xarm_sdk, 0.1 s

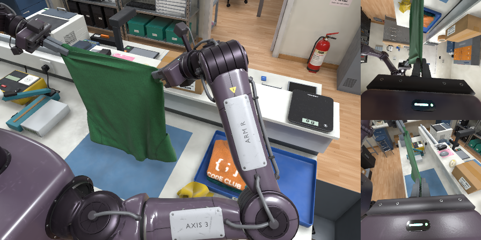R 461 -148 570, 20 83 -52, 97 -23 1, 3. L 462 180 569, 22 -86 -47, 97 25 0, 3. Base. Camera -42 -437 975, 64 28 -72, 40 -92 -1
right.set_servo_cartesian([460.7, -147.9, 569.6, 179.3, -58.4, 77.4])
right.set_gripper_position(23)
left.set_servo_cartesian([461.6, 180.4, 569.4, -179.9, 62.1, 104.7])
left.set_gripper_position(24)
base.move(0.0, 0.0, 0.0)

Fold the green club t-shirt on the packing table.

right.set_servo_cartesian([460.7, -148.5, 570.0, 179.1, -58.5, 77.5])
right.set_gripper_position(32)
left.set_servo_cartesian([461.5, 181.0, 569.5, -179.8, 62.0, 104.8])
left.set_gripper_position(41)
base.move(-0.1, 0.0, 0.0)
